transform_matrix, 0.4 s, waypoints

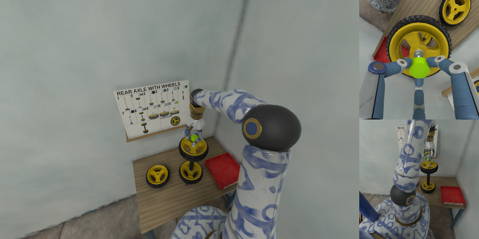R 510 72 1051, 0 0 -100, 87 50 0, 30, tips 0 -22 145, 20 12 146, -21 12 146. Base. Camera 26 151 1573, 78 0 -63, 0 -100 0
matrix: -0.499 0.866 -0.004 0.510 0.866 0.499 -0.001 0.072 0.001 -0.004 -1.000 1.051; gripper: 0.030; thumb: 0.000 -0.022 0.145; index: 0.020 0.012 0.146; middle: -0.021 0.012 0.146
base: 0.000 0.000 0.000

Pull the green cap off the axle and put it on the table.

matrix: -0.499 0.867 -0.005 0.510 0.867 0.499 -0.001 0.072 0.001 -0.005 -1.000 1.057; gripper: 0.015; thumb: 0.000 -0.001 0.135; index: -0.008 -0.005 0.128; middle: 0.007 -0.005 0.128
